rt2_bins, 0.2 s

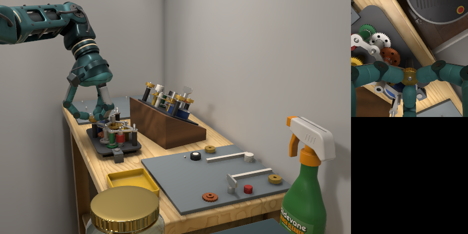R 268 200 65, 0 1 -100, -74 67 1, 19, tips 0 -18 136, 16 9 136, -15 9 136. Base. Camera 458 -701 379, 1 95 -32, 100 -1 1

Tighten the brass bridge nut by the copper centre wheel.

0 128 128 129 128 128 100 229 128 126 130 131 130 130 125 130 130 128 128 128
